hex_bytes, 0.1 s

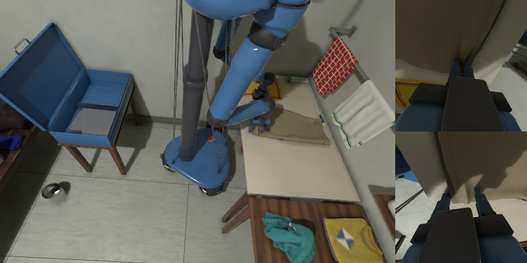R 445 918 688, 8 100 0, 100 -8 -4, 60. L 477 917 894, 0 100 0, -100 0 4, 11. Base. Camera 1215, 8 81 58, 99 -10 0

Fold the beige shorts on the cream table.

8017FF80D8008008005CE800800800800800800F22800800800
